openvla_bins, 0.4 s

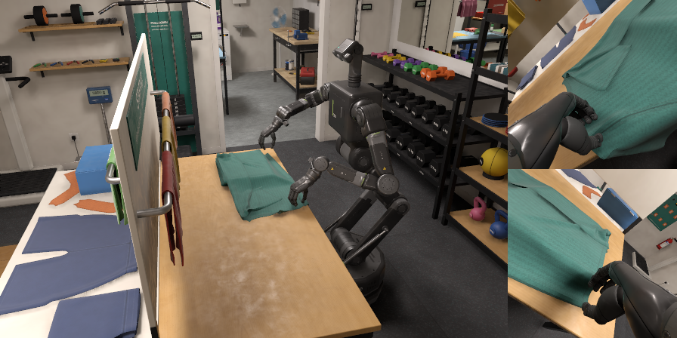R 85 -131 2455, 3 90 44, -97 13 -20, 30, tips 15 25 124, 21 70 126, 4 69 126, -13 70 122, -27 72 109. L 213 155 1972, 3 90 44, 98 -11 16, 26, tips 15 -25 124, 21 -65 126, 4 -66 125, -13 -67 122, -28 -68 109. Base. Camera 1837, -3 -90 -44

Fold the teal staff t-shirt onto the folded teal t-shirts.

128 128 128 128 128 128 80 128 128 128 128 128 128 128 128 128 128 128 128 128 128 128 124 128 127 128 128 128 33 128 124 128 128 134 127 128 133 128 128 133 128 128 133 128 128 128 128
